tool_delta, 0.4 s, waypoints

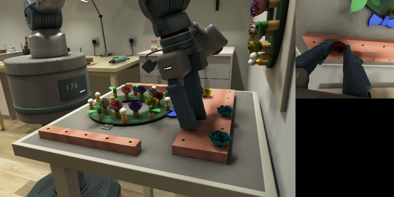R 97 187 443, 26 96 -4, 53 -11 84, 33. Camera 1024, -2 31 95, 100 5 0

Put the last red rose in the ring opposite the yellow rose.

R507508460504499512496
